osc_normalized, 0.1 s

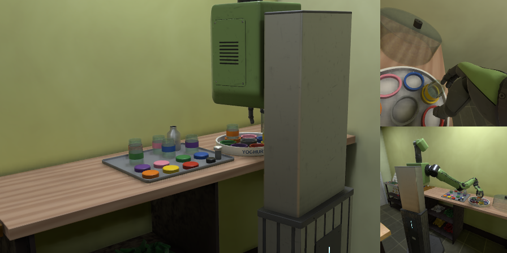R 433 -618 129, 0 0 -100, -60 -80 0, 57, tips 15 10 124, 24 82 126, 6 82 126, -10 41 60. Base. Camera -599 920 496, 67 -72 -21, -74 -68 -3

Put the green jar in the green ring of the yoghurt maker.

[0.038, 0.078, -0.002, 0.000, -0.011, 0.102, -0.18, 0.000, 0.000, 0.000, 0.000, 0.000, 0.000, 0.000, 0.000, 0.000, 0.000, 0.000, 0.000, 0.000, 0.000, 0.000]
